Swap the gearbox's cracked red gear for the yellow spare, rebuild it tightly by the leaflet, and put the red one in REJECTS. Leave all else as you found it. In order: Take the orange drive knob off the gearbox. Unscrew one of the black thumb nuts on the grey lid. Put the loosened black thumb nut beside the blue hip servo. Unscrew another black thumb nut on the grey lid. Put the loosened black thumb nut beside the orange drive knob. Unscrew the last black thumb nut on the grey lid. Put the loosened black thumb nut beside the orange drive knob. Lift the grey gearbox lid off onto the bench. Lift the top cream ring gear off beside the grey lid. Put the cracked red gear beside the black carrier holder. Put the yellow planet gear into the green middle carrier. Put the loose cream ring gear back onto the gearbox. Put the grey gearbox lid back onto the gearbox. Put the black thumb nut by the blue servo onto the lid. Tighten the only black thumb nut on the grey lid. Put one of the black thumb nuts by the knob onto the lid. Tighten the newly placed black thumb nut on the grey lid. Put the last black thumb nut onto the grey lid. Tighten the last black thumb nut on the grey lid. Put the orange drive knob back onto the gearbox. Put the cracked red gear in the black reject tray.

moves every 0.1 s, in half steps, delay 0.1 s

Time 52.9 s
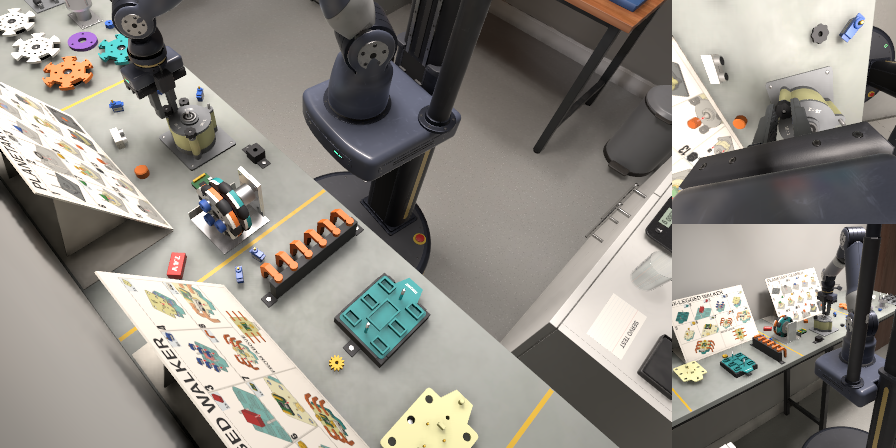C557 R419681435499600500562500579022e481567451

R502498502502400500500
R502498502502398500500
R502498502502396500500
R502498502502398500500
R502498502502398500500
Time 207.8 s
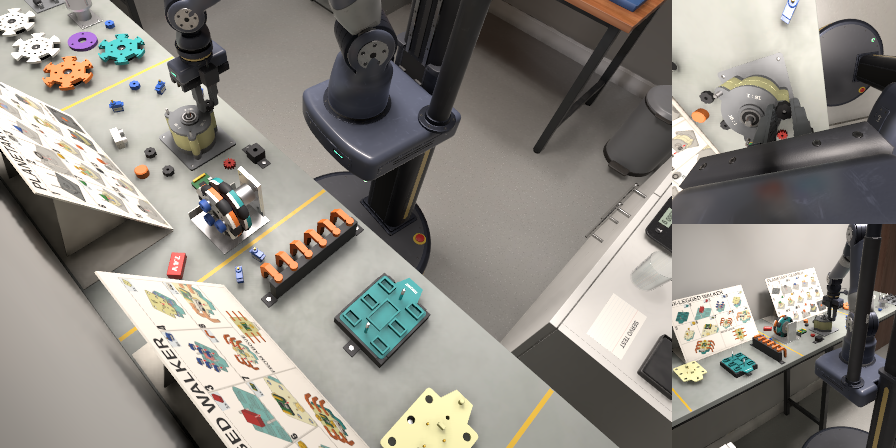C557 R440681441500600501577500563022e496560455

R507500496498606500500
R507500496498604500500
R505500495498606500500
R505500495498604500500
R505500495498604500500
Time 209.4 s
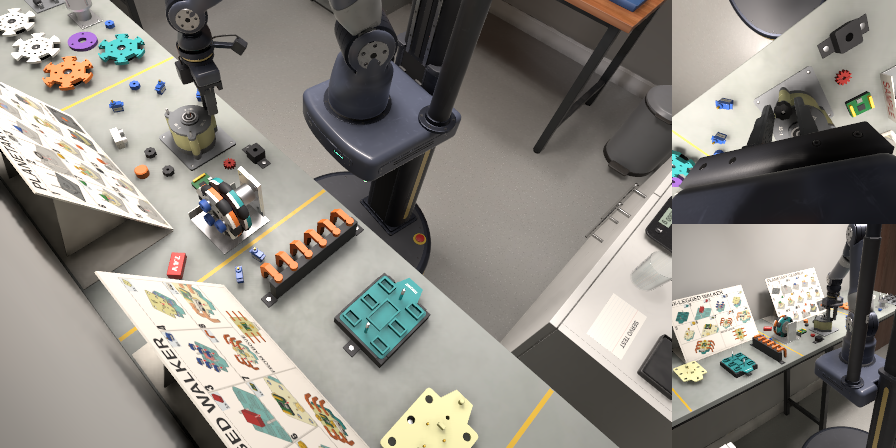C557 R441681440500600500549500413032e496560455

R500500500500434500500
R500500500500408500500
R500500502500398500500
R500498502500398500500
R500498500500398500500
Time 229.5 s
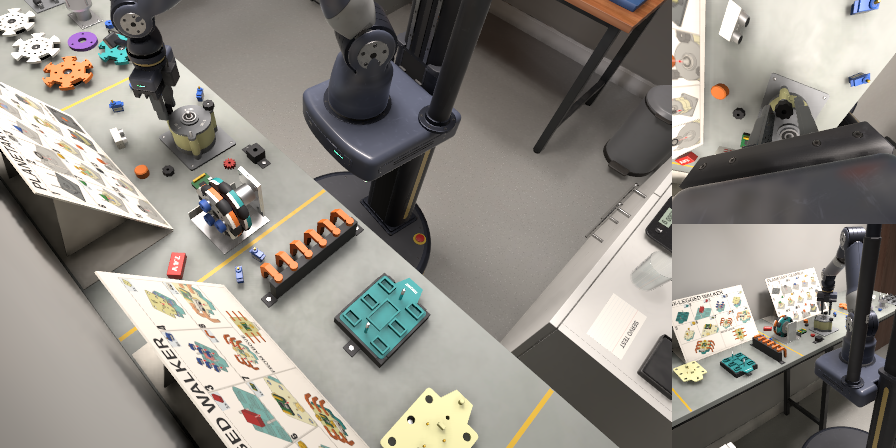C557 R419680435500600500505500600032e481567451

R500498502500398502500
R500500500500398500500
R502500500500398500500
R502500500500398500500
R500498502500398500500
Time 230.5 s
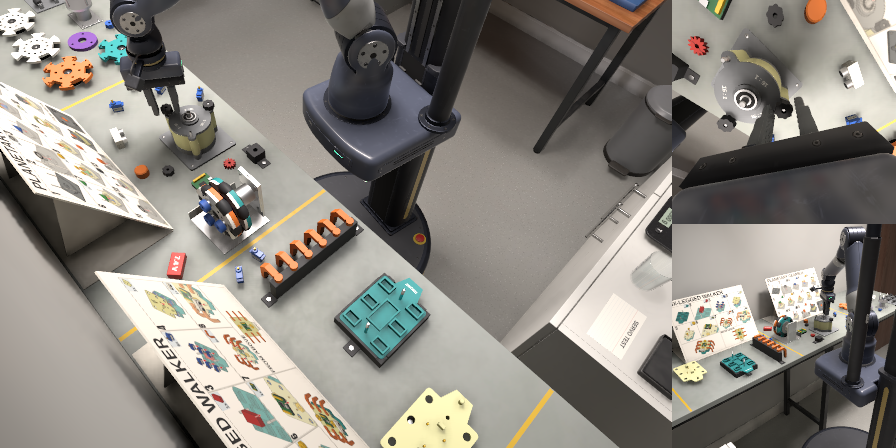C557 R419680435500600500406500466032e481567451

R500498502500400500500
R500498502500398500500
R500498502500404500500
R500500500500442500500
R502500500500480500500
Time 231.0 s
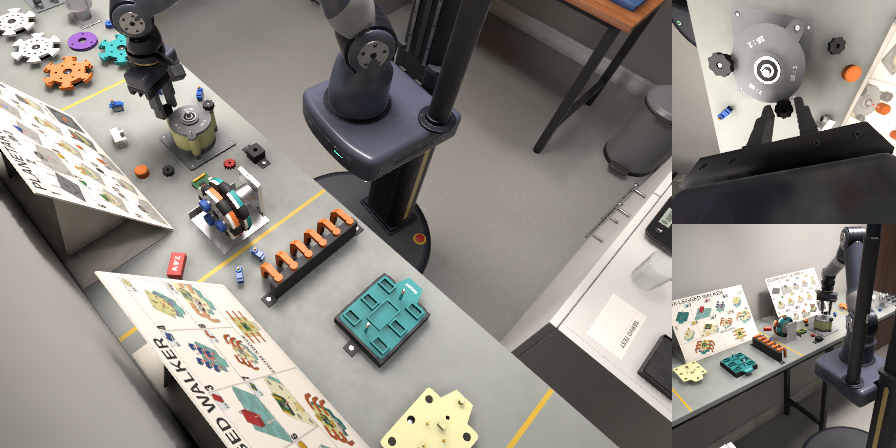C557 R419680435500600500469500405032e481567451

hold
R500498502500500500468
hold
hold
hold
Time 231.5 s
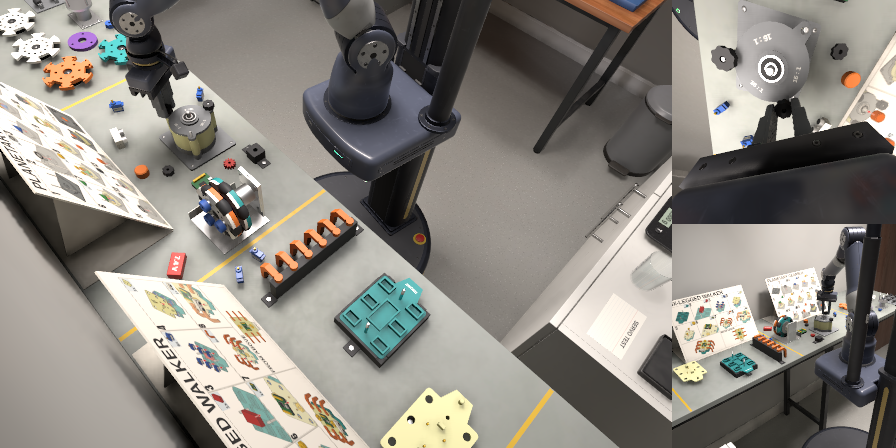C557 R419680435500600500473500404022e481567451

R502500500500508500500
R502500500500544500500
R502500500500582500500
R502500500500600502500
R502500500500602502500
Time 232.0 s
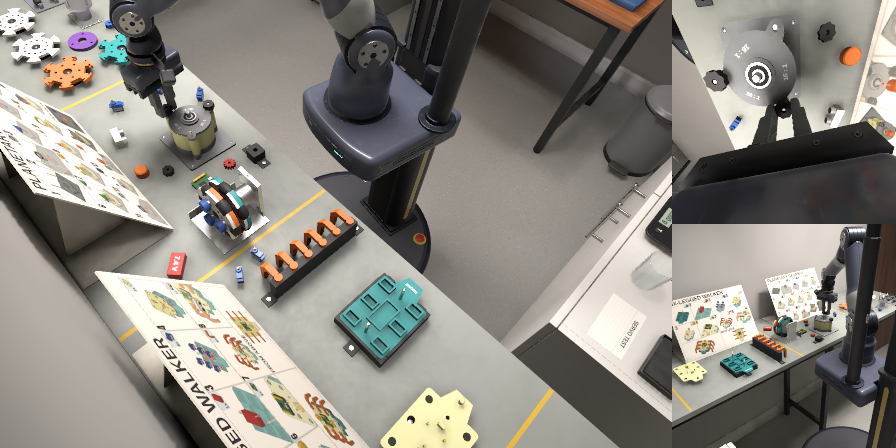C557 R419680435500600500435500424022e481567451

R502500500500602500500
R500500500500604500500
R500500500500604502500
R500500500500604502500
R500500500500604500500
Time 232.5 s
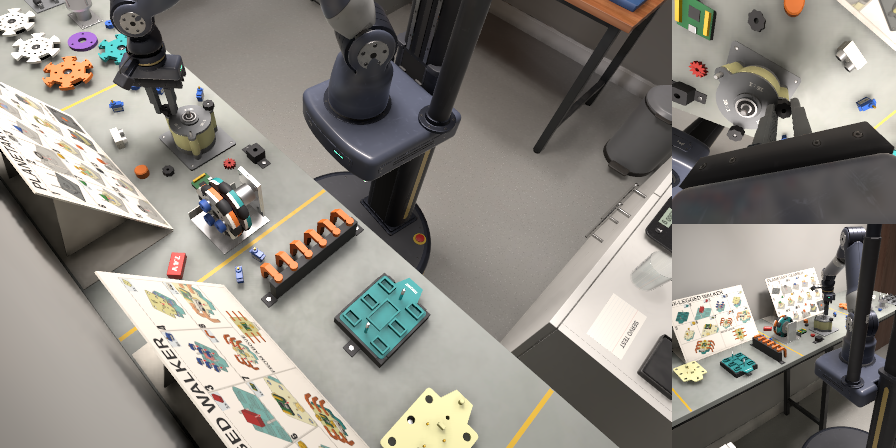C557 R419680435500600500401500511022e481567451

R500500500500602502500
R500500500500604502500
R500500500500602500500
R500500500500602500500
R500500500500602502500
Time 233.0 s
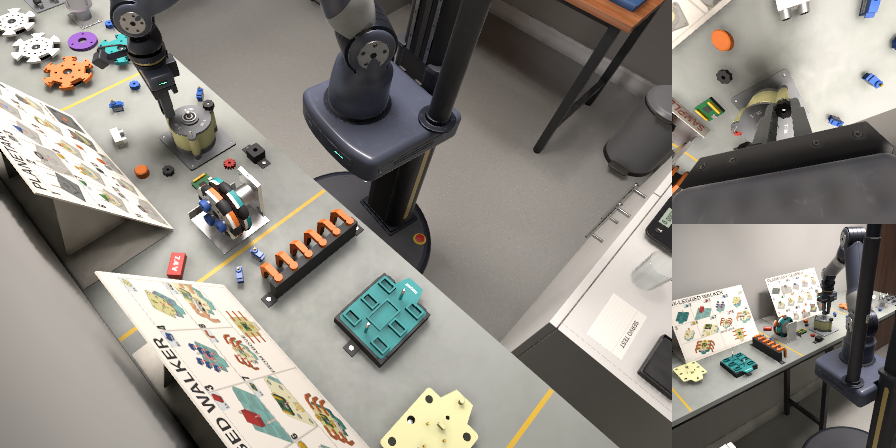C557 R419680435500600500454500589022e481567451

R500500500500602502500
R500500500500604500500
R500500500500602500500
R500500500500604500500
R500500500500604500500
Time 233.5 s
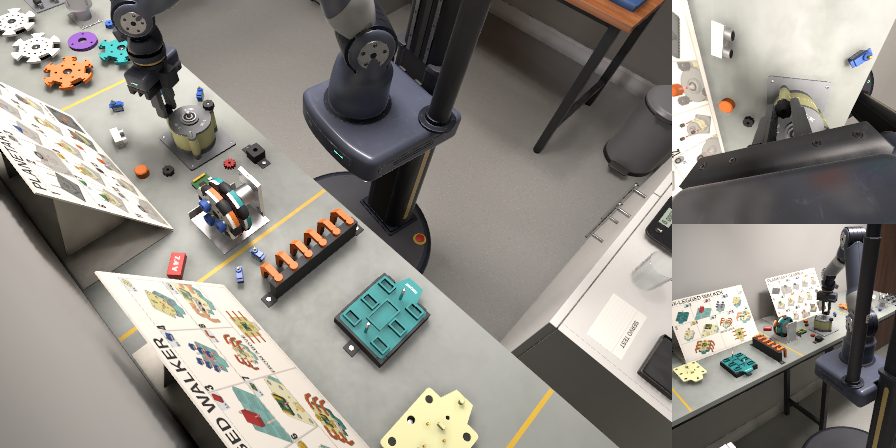C557 R419680435500600500548500588022e481567451

R500500502502602500500
R500500502500600500500
R500500502500604500500
R500500502502602500500
R500500502500602500500
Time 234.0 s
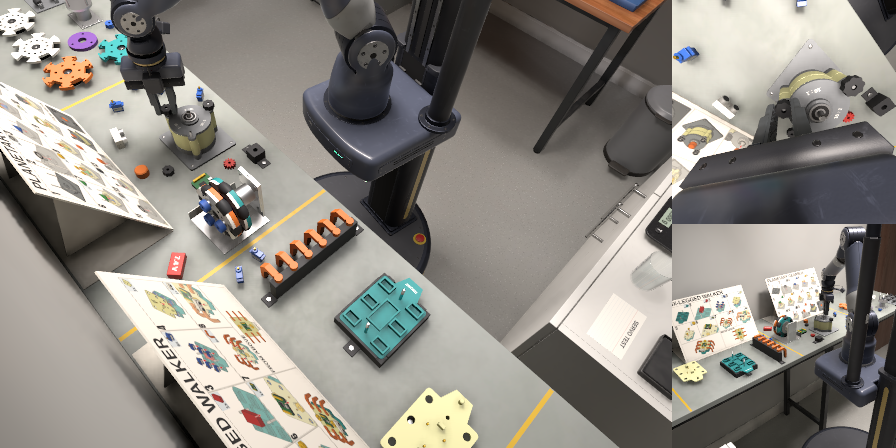C557 R419680435500600500598500518022e481567451

R500500502500604500500
R500500502500602500500
R500500502500604500500
R500500502500596500500
R500500502500558500500
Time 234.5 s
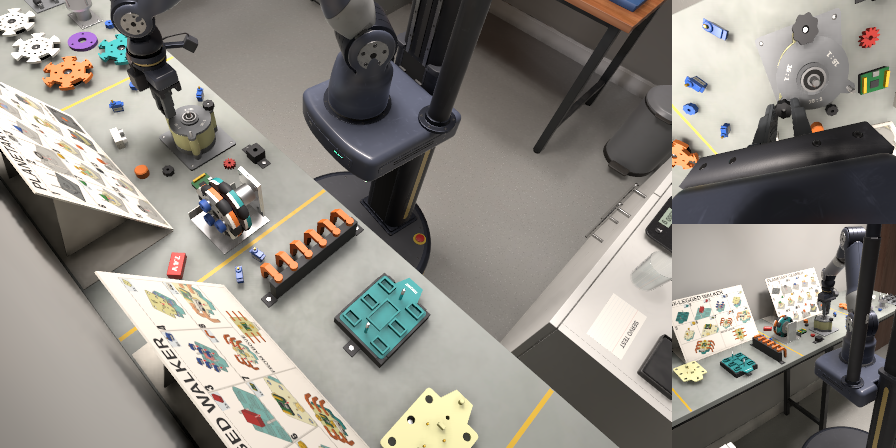C557 R419680435500600500563500422022e481567451

R502500502500520500500
hold
hold
R502500502500500500510
hold
hold
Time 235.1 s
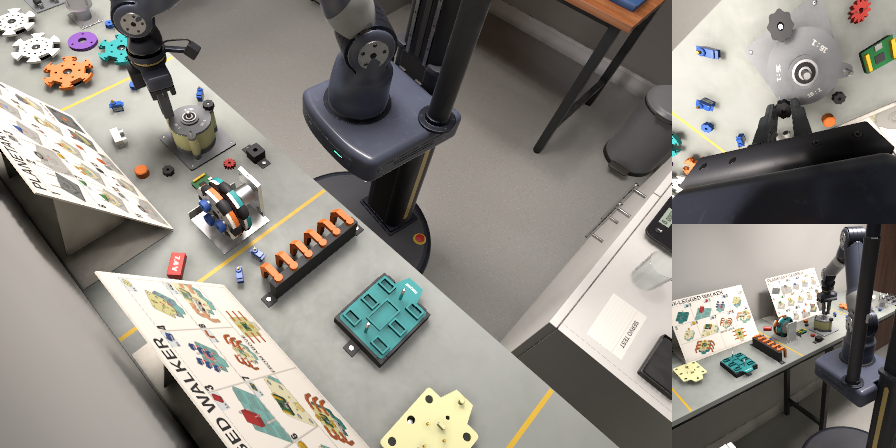C557 R419680435500600500548500413025e481567451

hold
R500498500500492500500
R500498500500456500500
R500500500500418500500
R500500502500400500500
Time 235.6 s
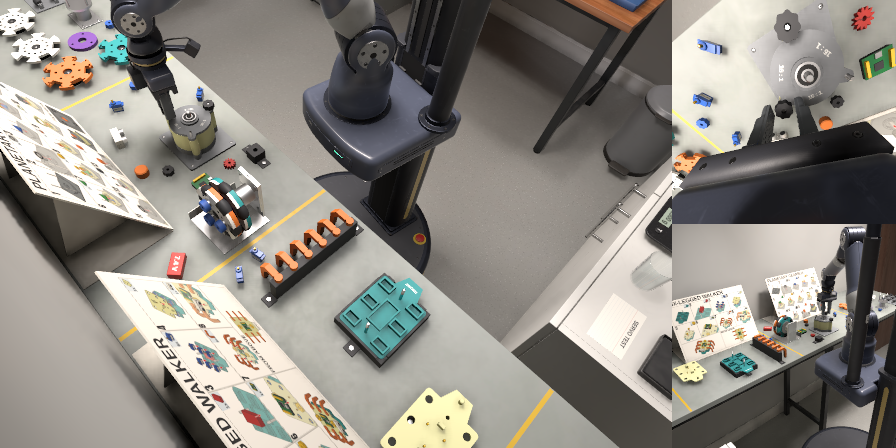C557 R419680435500600500554500416032e481567451

R500498502500396500500
R500498500500398500500
R500500500500398500500
R502500502500398500500
R502498502500398500500
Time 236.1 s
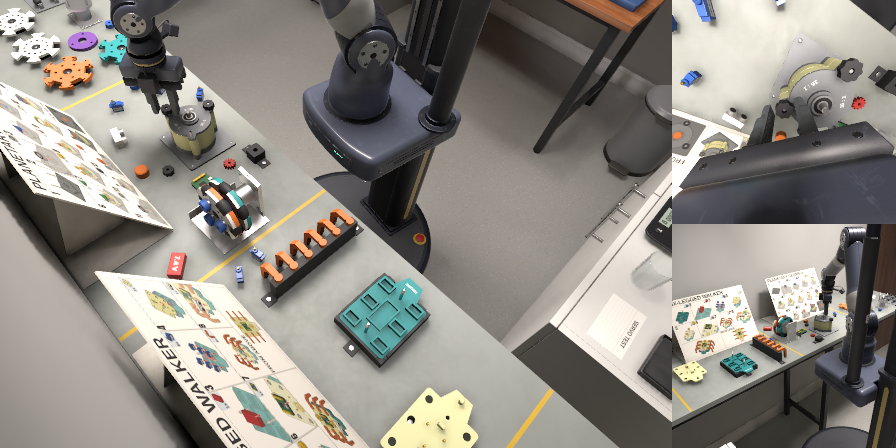C557 R419680435500600500600500495032e481567451

R500498500500398500500
R500500500500398498500
R502500502500398498500
R500500502500398500500
R500498500500396500500
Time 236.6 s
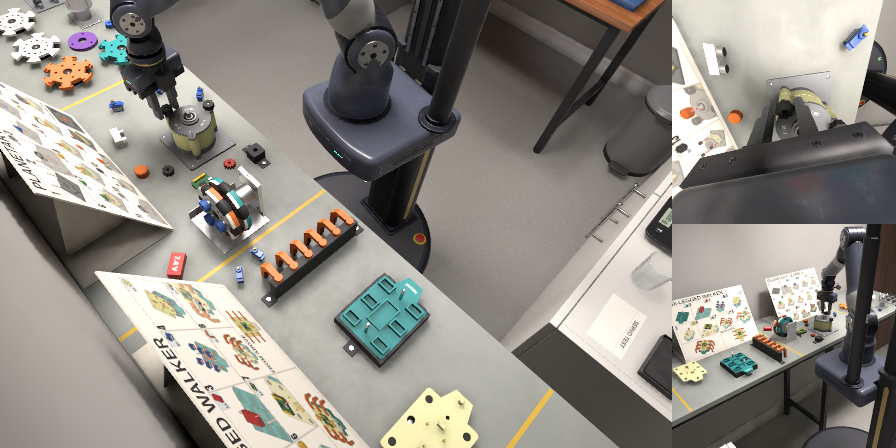C557 R419680435500600500552500586032e481567451

R500498500500398500500
R502498502500396500500
R502500502500398500500
R500500500500400500500
R500500500500398500500
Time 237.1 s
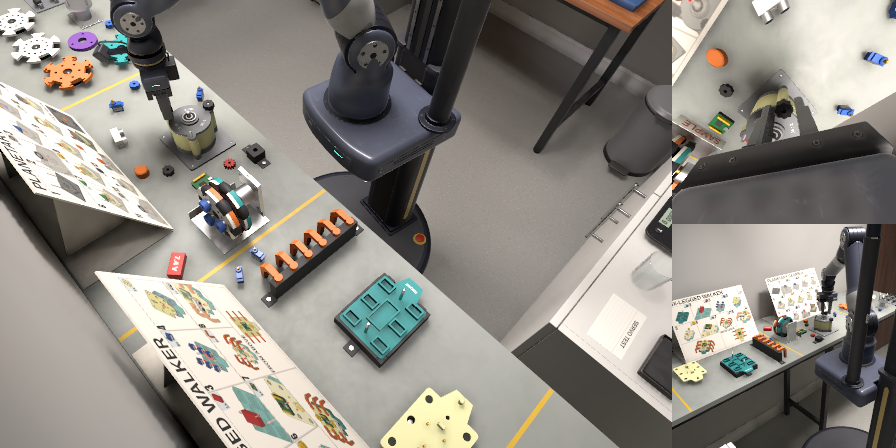C557 R419680435500600500457500590032e481567451

R500498502500398500500
R502498502500396500500
R502500500500398500500
R500500500500398500500
R500500502500398500500
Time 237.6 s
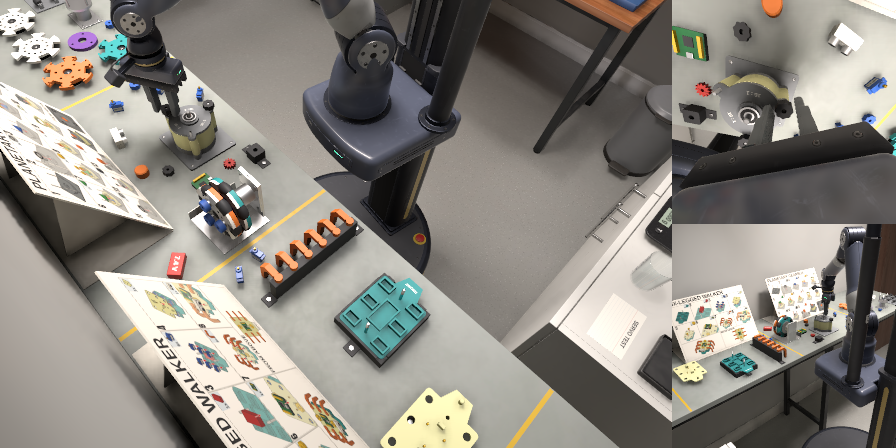C557 R419680435500600500401500515032e481567451

R500498502500398500500
R500498500500398500500
R500498500500396500500
R502500502500398500500
R502500502500404500500
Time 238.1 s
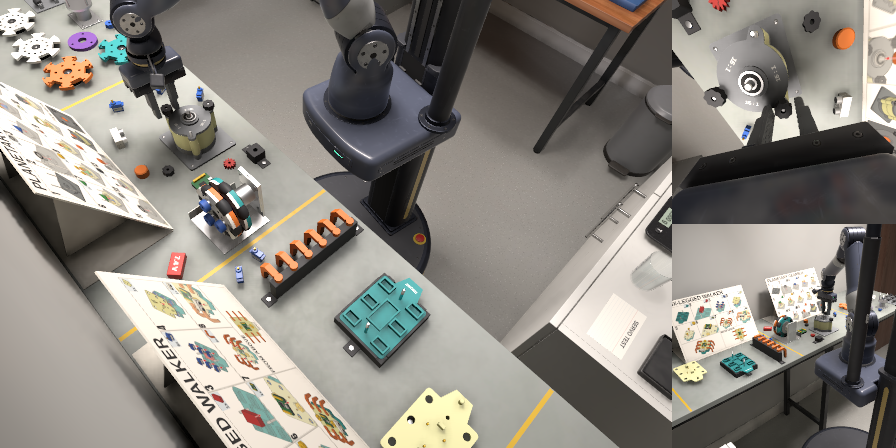C557 R419680435500600500432500426032e481567451

R500500502500442500500
R500498500500478500500
hold
R502498500500500500468
hold
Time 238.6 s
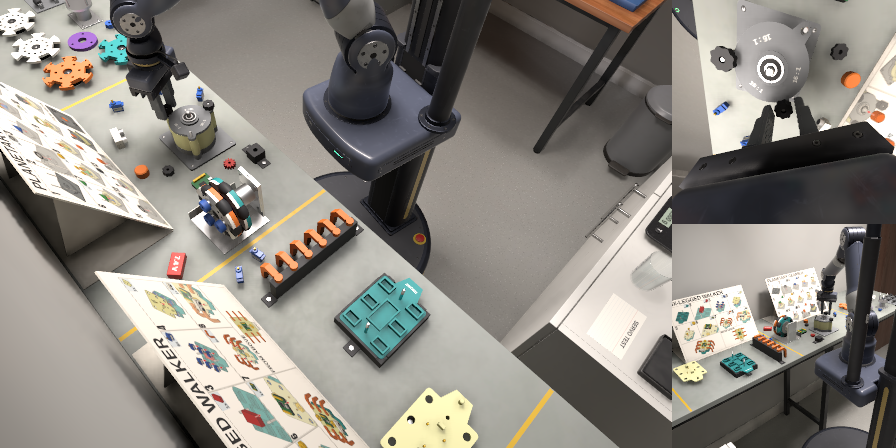C557 R419680435500600500473500404032e481567451

R500500502
hold
R500500500498508500500
R500500500498544500500
R500500500500584500500
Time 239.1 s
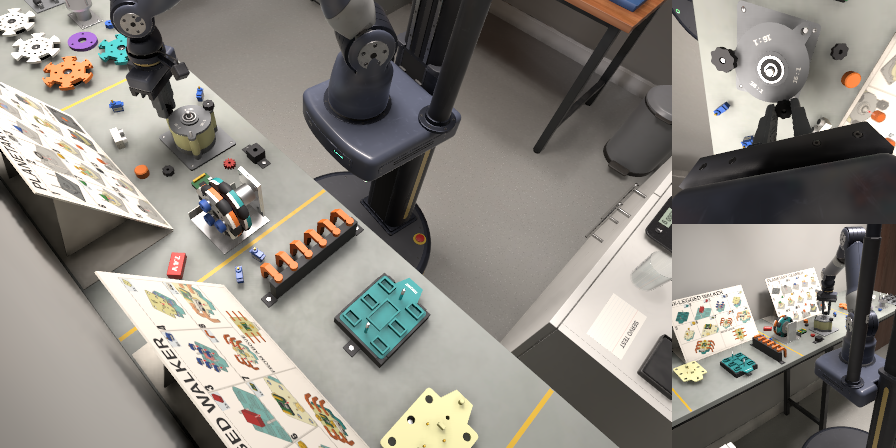C557 R419680435500600500472500404022e481567451

R500500500500600500500
R500500500500602502500
R500500500500602502500
R500500500500604502500
R500500502500602502500
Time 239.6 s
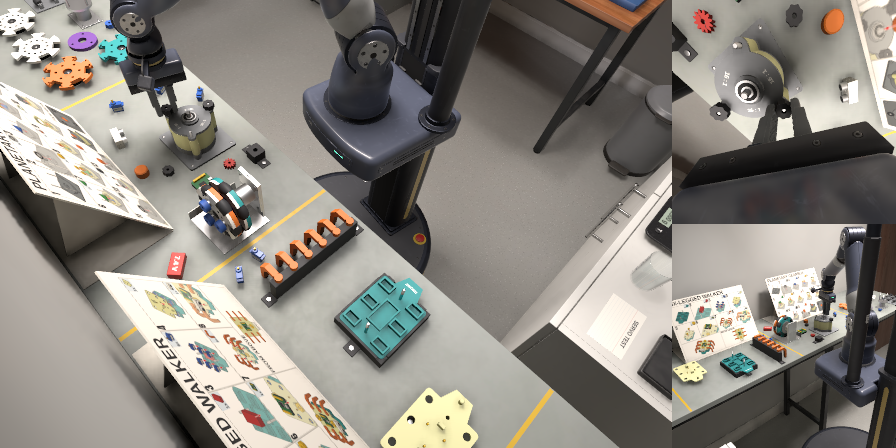C557 R419680435500600500407500463022e481567451

R500500502500600500500
R500500502500602500500
R500500500500604502500
R500500500500602502500
R500500500500602500500
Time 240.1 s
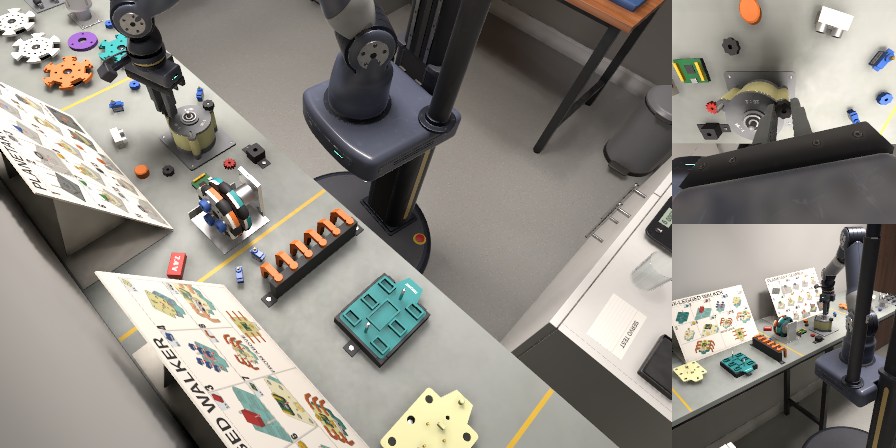C557 R419680435500600500418500557022e481567451

R500500500500602502500
R500500500500602502500
R500500500500602500500
R500500500500602500500
R500500500500602502500
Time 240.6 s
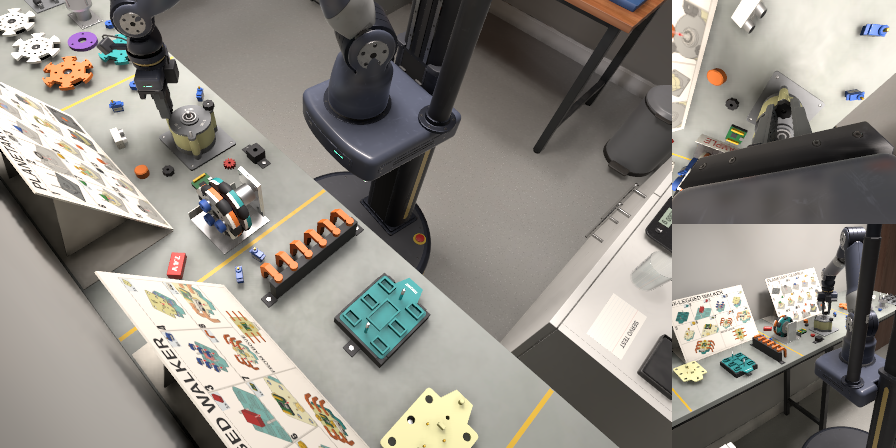C557 R419680435500600500502500600022e481567451

R500500500500604500500
R500500500500602500500
R500500500500602500500
R500500500500602500500
R500500500500602500500
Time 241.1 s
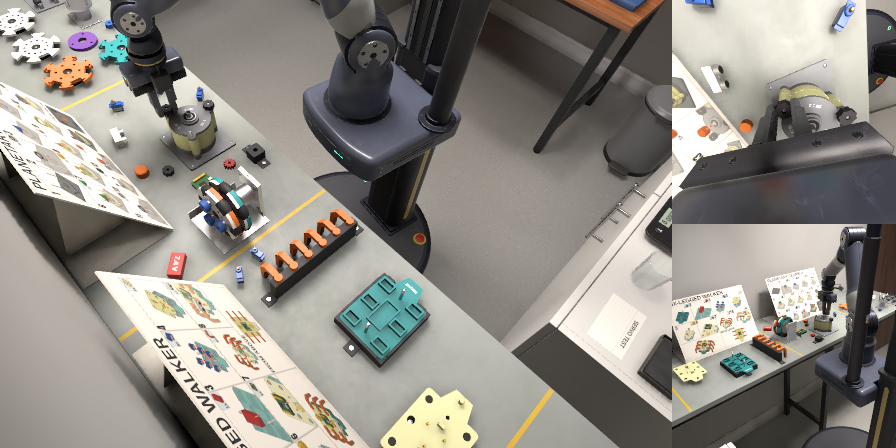C557 R419680435500600500584500554022e481567451

R500500500500602500500
R500500500500604500500
R500500500500600500500
R500500500500600500500
R500500500500604500500
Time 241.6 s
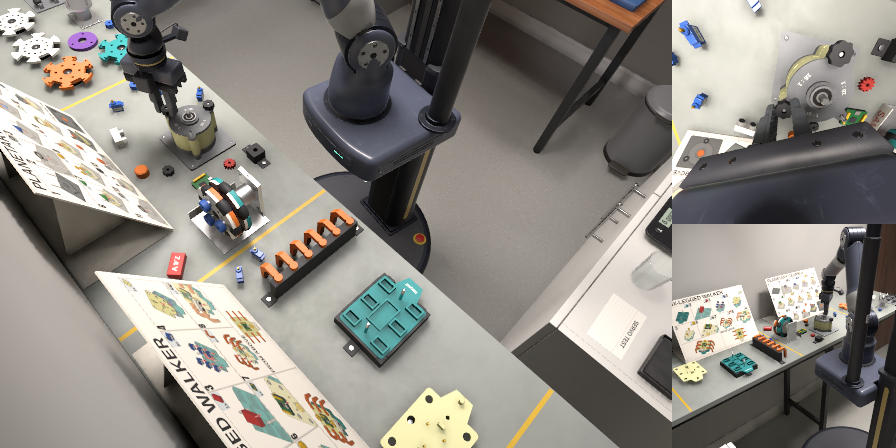C557 R419680435500600500592500461022e481567451

R500500500500596500500
R500500500500560500500
hold
hold
R500500500500500500500
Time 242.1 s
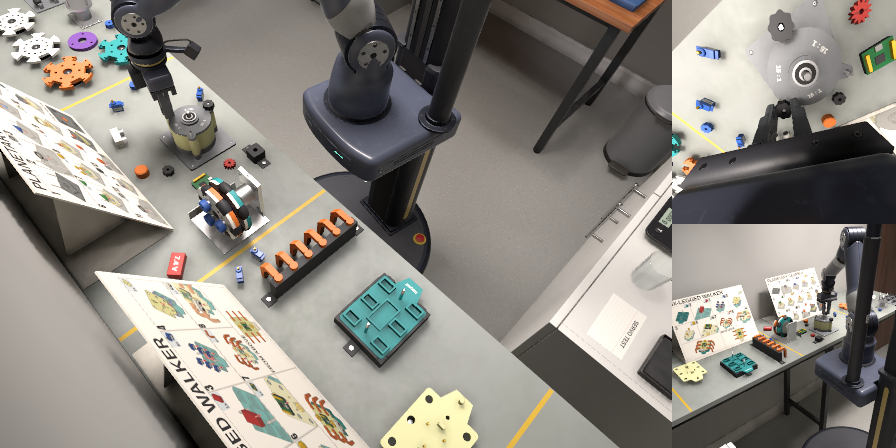C557 R419680435500600500549500413022e481567451

hold
R500500500500500500510
hold
hold
hold
R502500502500492500500
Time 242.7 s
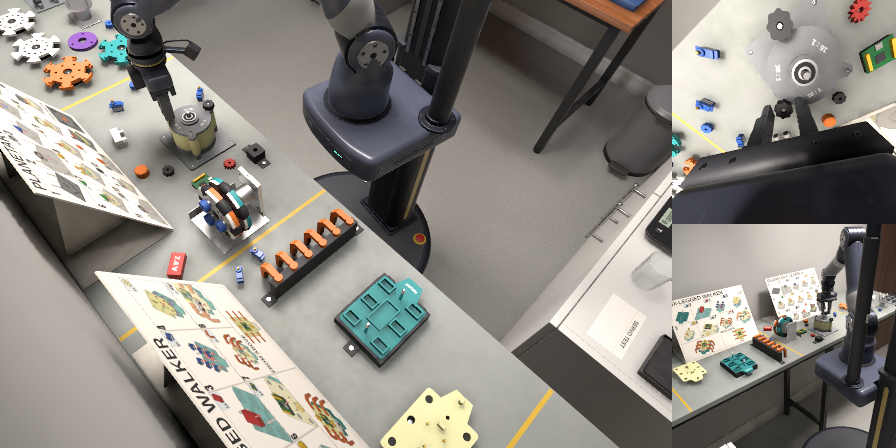C557 R419681435500600500548500412032e481567451

R502500502500456500500
R500498502500416500500
R500498502500400500500
R500498500500398500500
R502500500500398500500
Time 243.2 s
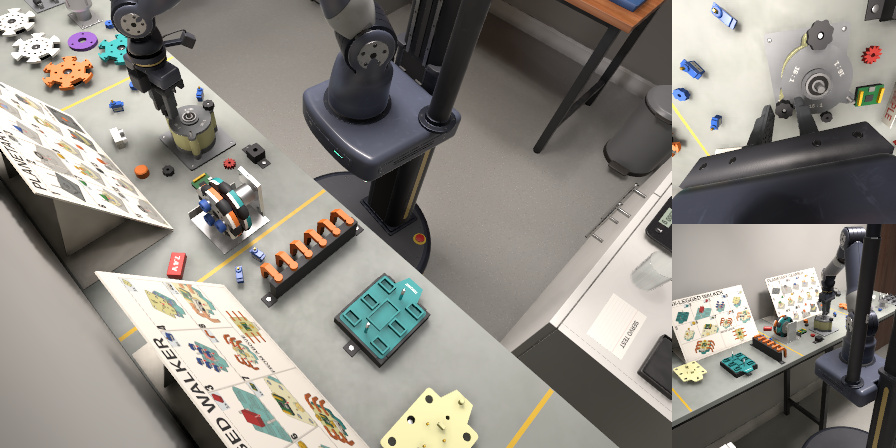C557 R419681435500600500586500449032e481567451

R502500502500396500500
R500500502500398500500
R500498502500396500500
R500498500500396498500
R502500500500398500500
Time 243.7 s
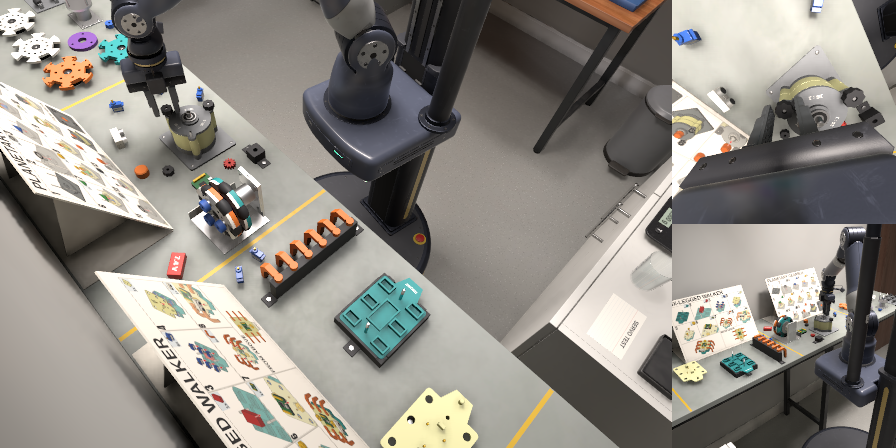C557 R419681435500600500590500543032e481567451

R500500500500398500500
R500498502500396500500
R500500502500398500500
R502500502500398500500
R502498500500398500500
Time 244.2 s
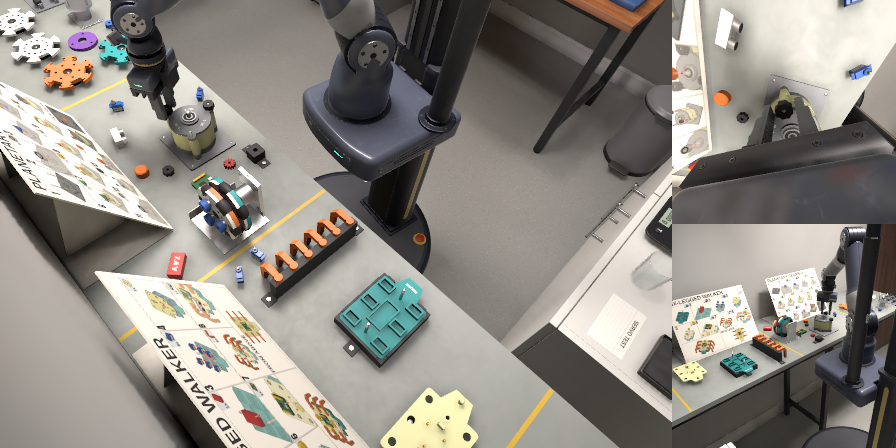C557 R419681435500600500515500599032e481567451

R500498500500398500500
R500500500500398500500
R500500502500398500500
R502498502500398500500
R502498502500398500500
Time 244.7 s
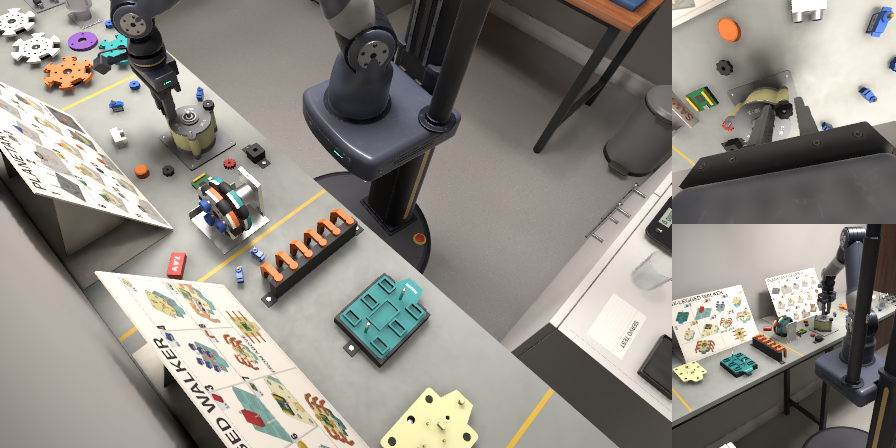C557 R419681435500600500426500567032e481567451

R500500500500396500500
R500500500500398500500
R500500500500398500500
R500498502500404500500
R500498502500440500500
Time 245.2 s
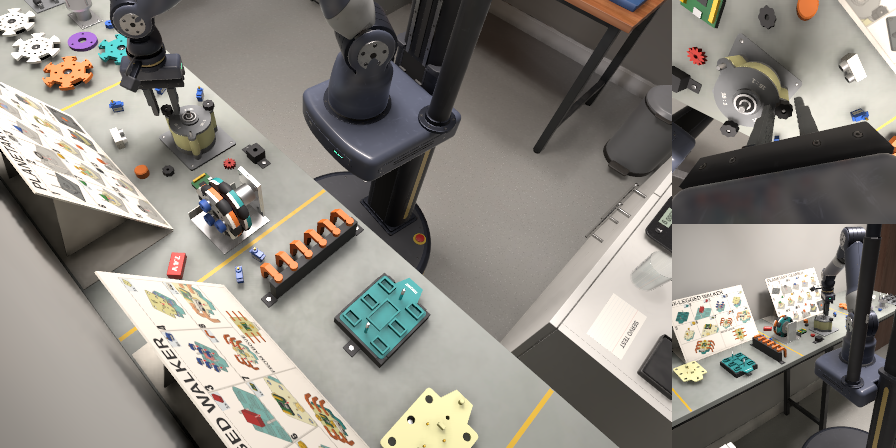C557 R419681435500600500403500476032e481567451

hold
R502500500500498502500
R502500500500500502468
R502498502500500500500
R500498502
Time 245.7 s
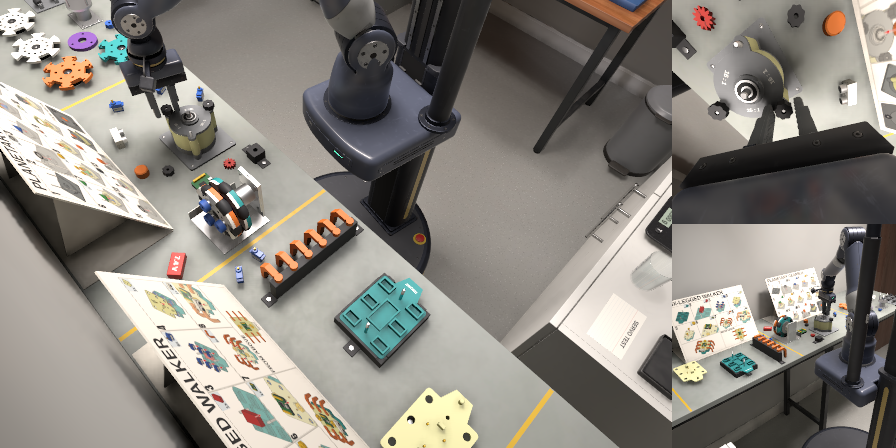C557 R419681435500600500413500451025e481567451

hold
R500498502500508500500
R500498502500544500500
R500498502500582500500
R500498502500600500500
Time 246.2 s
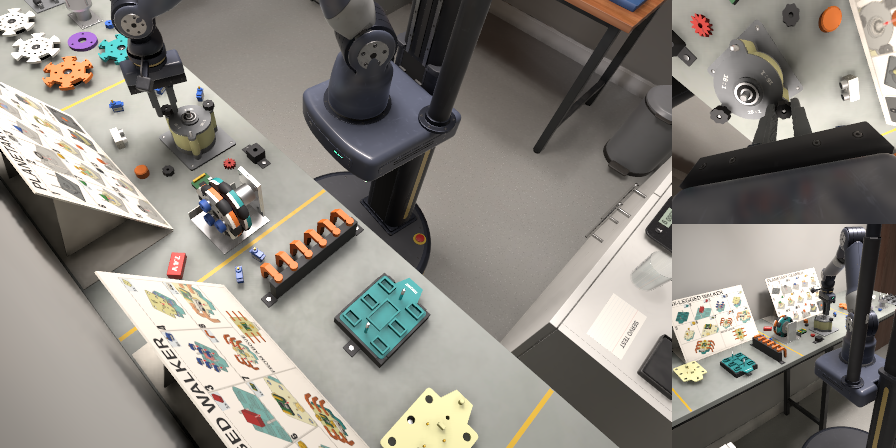C557 R419681435500600500407500464022e481567451

R500498502500602500500
R500498502500602500500
R500498502500602500500
R500498502500604500500
R500498502500604500500
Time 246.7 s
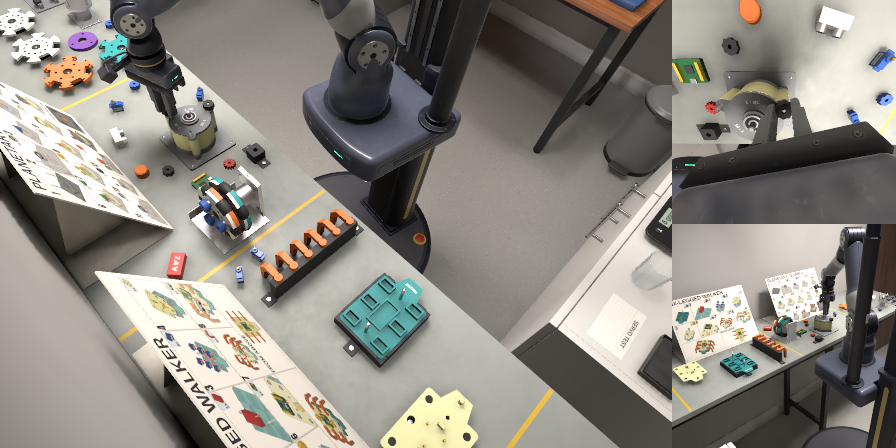C557 R419681435500600500417500556022e481567451

R500498502500600502500
R500498502500604502500
R500498502500604502500
R500498502500602502500
R500498500500602502500
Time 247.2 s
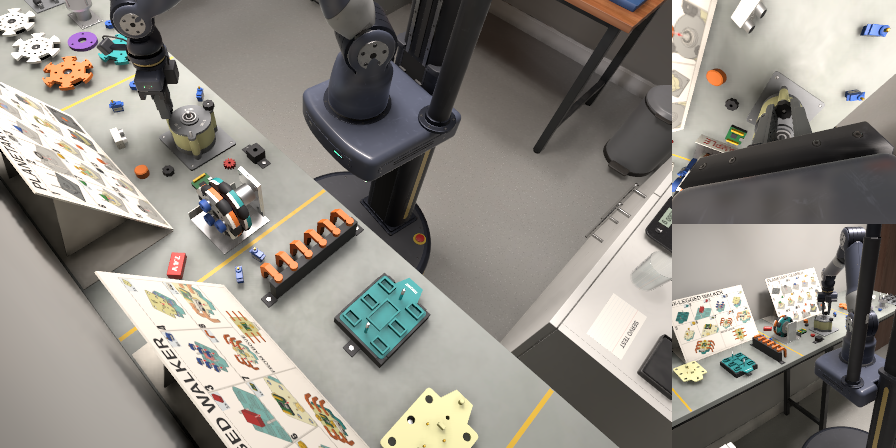C557 R419681435500600500501500600022e481567451

R500498500500602500500
R500498500500602500500
R500498500500604500500
R500498500500604500500
R500498500502604500500
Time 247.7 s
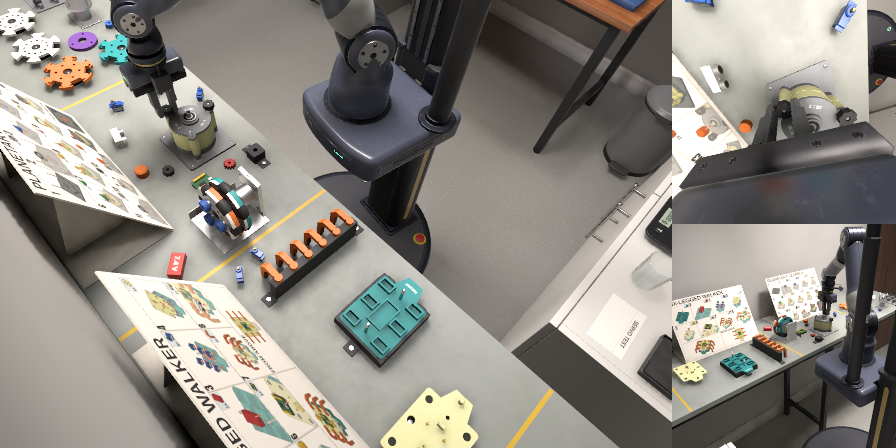C557 R419681435500600500584500555022e481567451

R500498500502602500500
R500498500500602500500
R500498500500602500500
R500498500500604500500
R500498500500604500500
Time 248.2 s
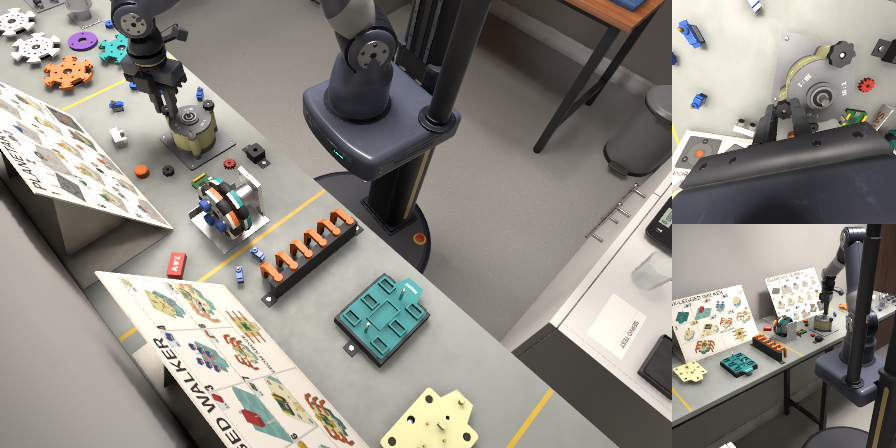C557 R419681435500600500595500470022e481567451

R500498500500596500500
R500498500500560500500
hold
hold
hold
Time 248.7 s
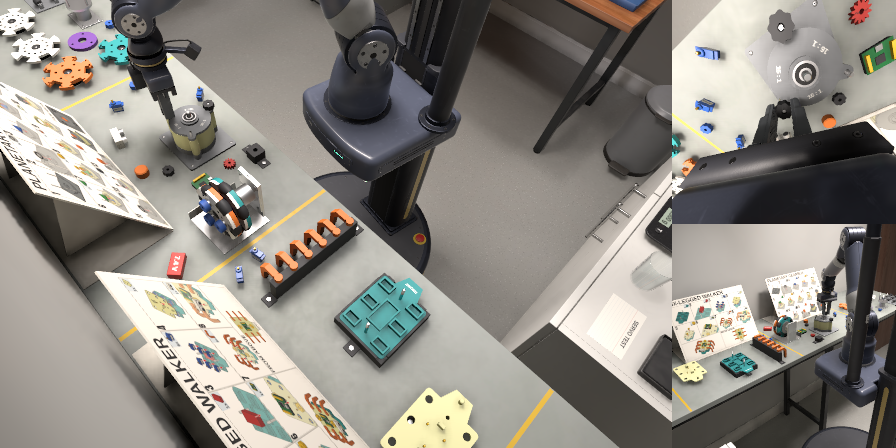C557 R419681435500600500549500413022e481567451

R500498500500500500510
hold
hold
hold
R502500502500476500500
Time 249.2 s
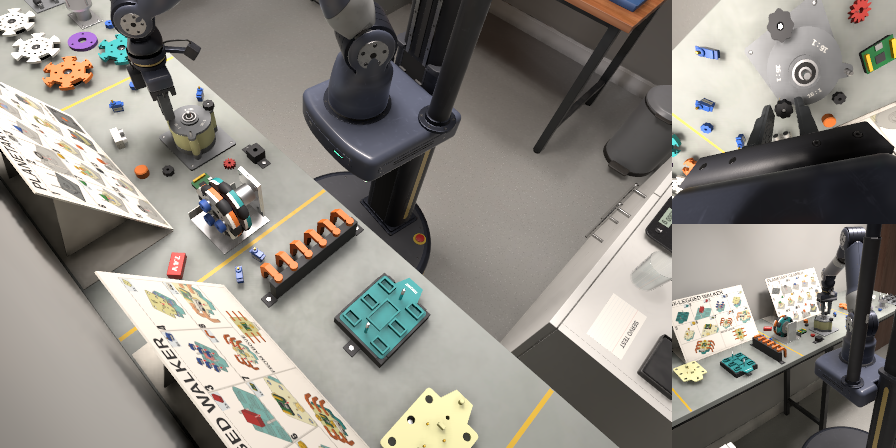C557 R419681435500600500548500412032e481567451

R502500502500434500500
R500500502500406500500
R500500500500398500500
R500500500500398500500
R502498500500396500500
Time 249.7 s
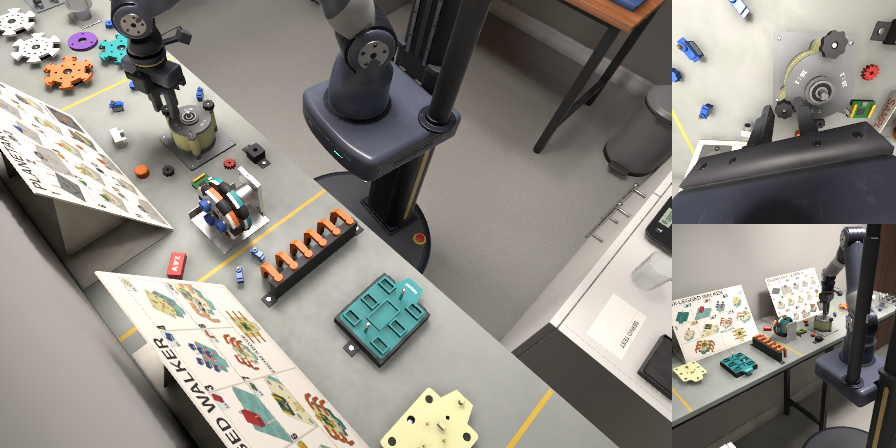C557 R419681435500600500594500466032e481567451

R502498502500398500500
R500500502500398500500
R500500502500396500500
R500498500500398500500
R502498500500396500500
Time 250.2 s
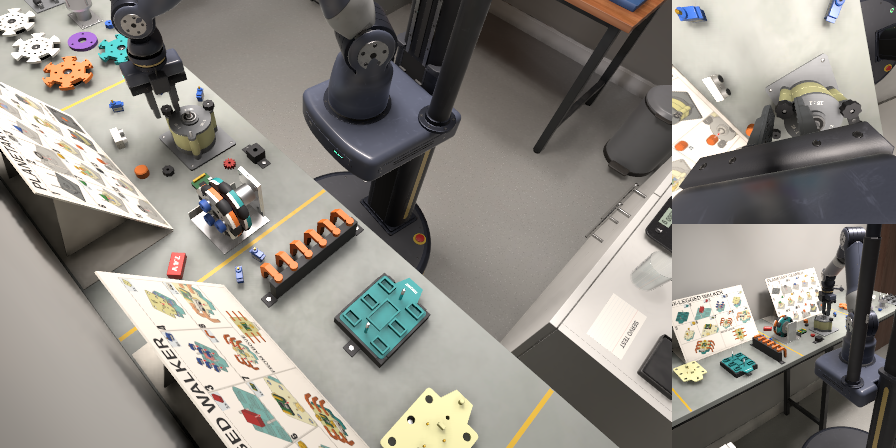C557 R419681435500600500580500560032e481567451

R502500502500398500500
R500500502500398500500
R500498502500398500500
R502498500500396500500
R502500500500398500500
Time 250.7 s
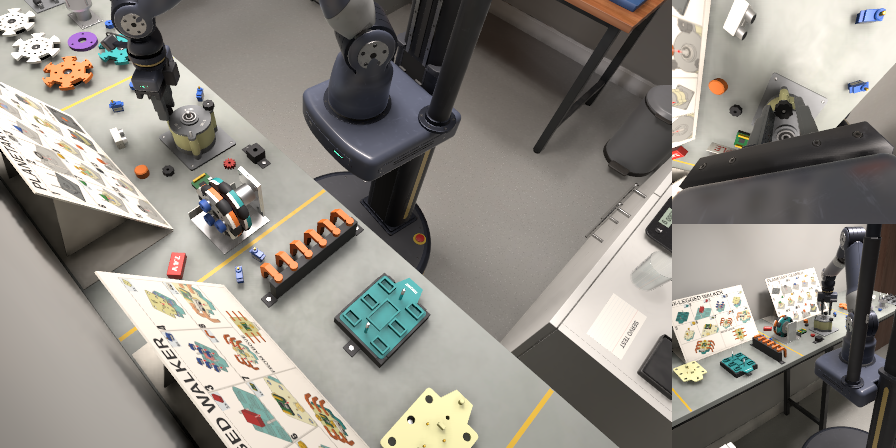C557 R419681435500600500496500600032e481567451

R500500500502396500500
R500500502502396500500
R500498502500396500500
R500498502500398500500
R500498500500398500500
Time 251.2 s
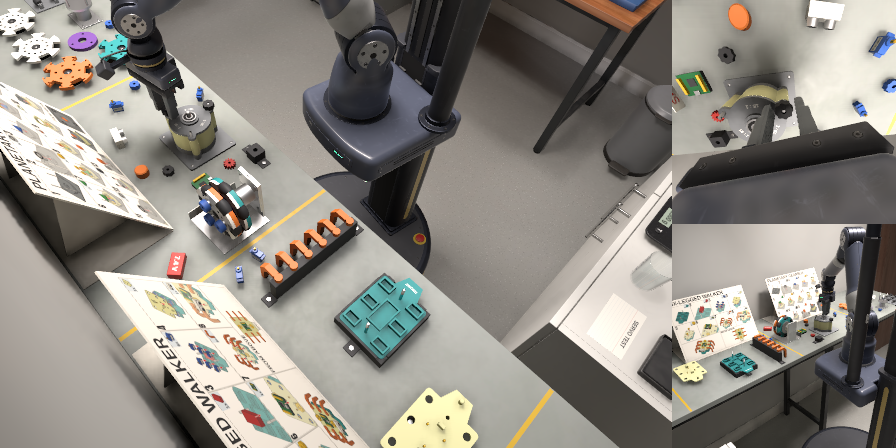C557 R419681435500600500414500552032e481567451

R502500500500396500500
R502500502500398500500
R500498502500398500500
R500498500500420500500
R500500500500464500500
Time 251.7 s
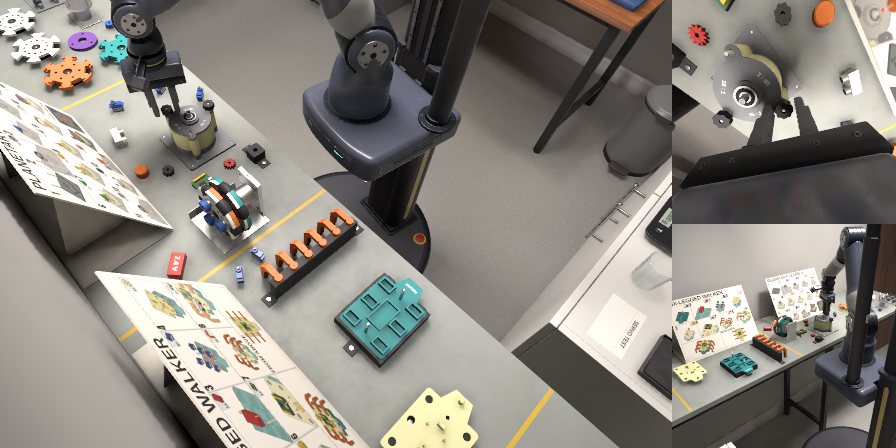C557 R419681435500600500409500459032e481567451

R502500502500492500500
hold
R500498500500500500468
hold
hold
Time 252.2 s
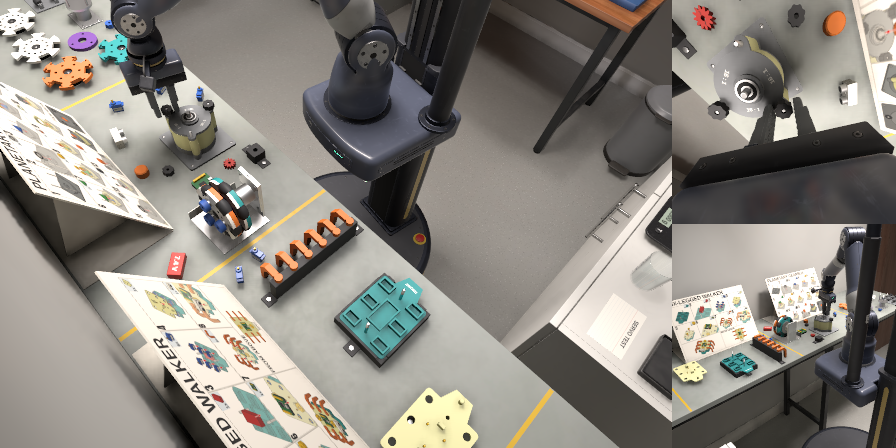C557 R419681435500600500413500451024e481567451

hold
hold
hold
R500500500500524500500
R500500500500568500500
R500500500500598500500
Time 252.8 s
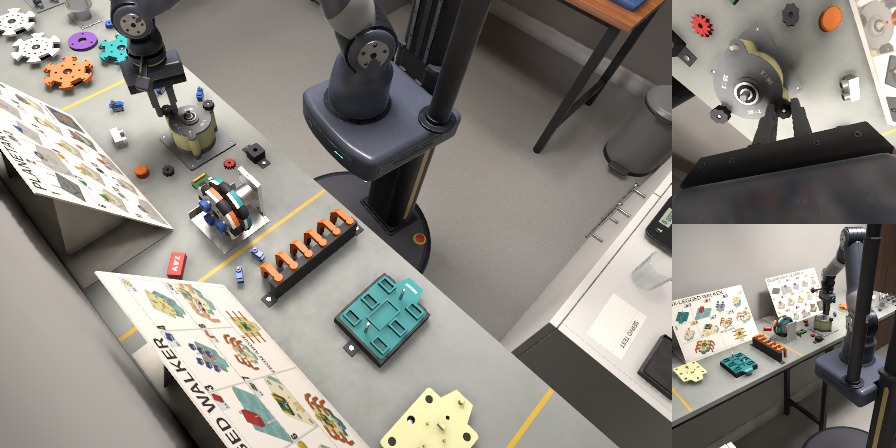C557 R419681435500600500406500465022e481567451

R500500500500606500500
R500500500500606500500
R500500500500606500500
R500500500500606500500
R500500500500606500500
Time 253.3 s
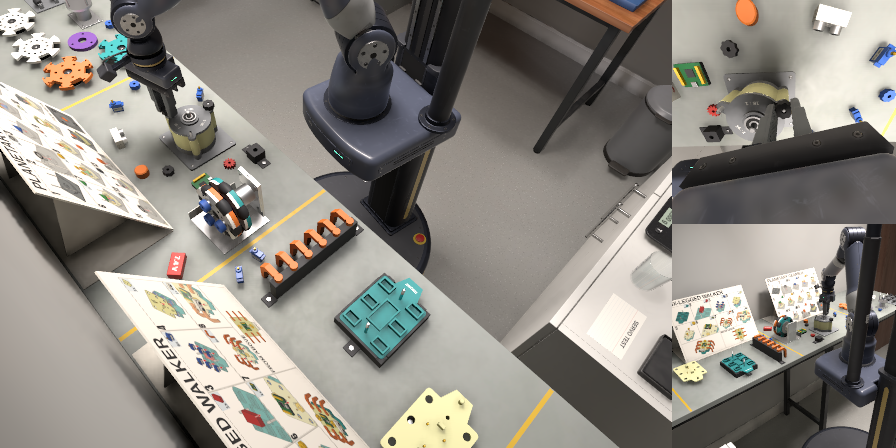C557 R419681435500600500420500560022e481567451

R500500500500606500500
R500500500500606500500
R500500500500606500500
R500500500500606500500
R500500500500606500500
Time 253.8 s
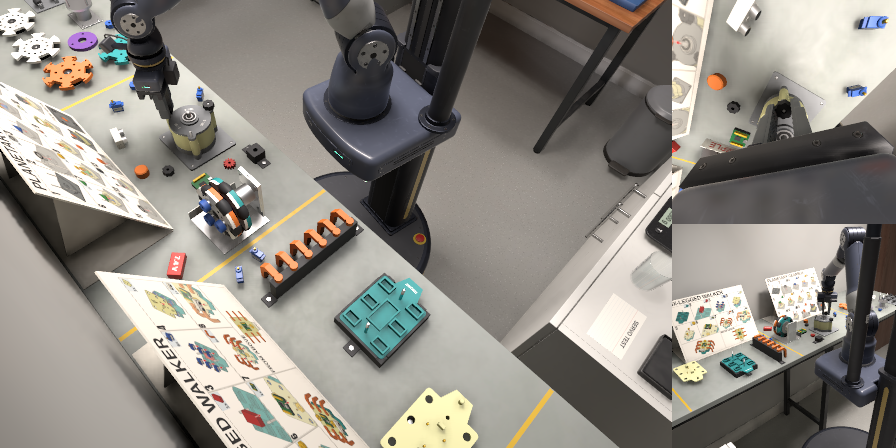C557 R419681435500600500509500600022e481567451

R500500500500606500500
R500500500500606502500
R500500500500606502500
R500500500500606500500
R500500500500608500500
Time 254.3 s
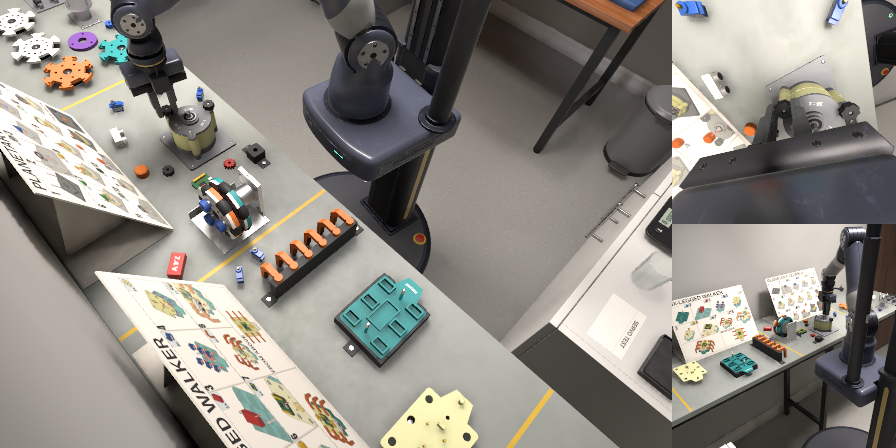C557 R419681435500600500589500545022e481567451

R500500500500606500500
R500500500500606500500
R500500500500596500500
R500500500500578500500
R500500500500562500500
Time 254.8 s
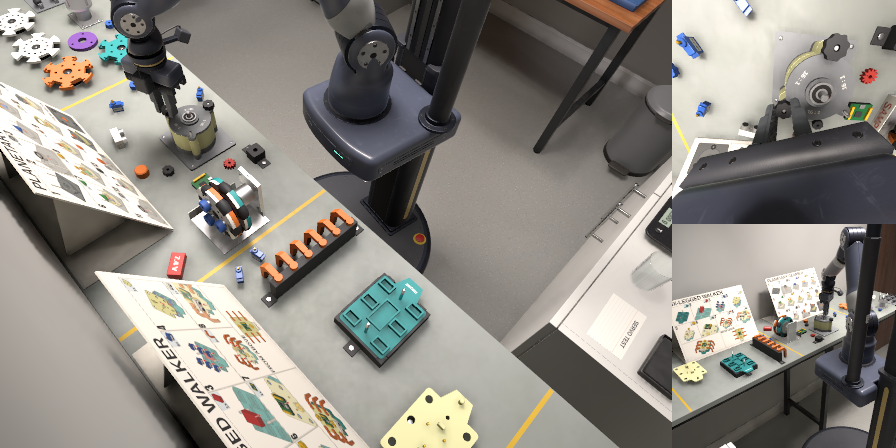C557 R419681435500600500589499454022e481567451

R500500500500550500500
R500500500502540500500
R500500502502532500500
R500500500500522502500
hold
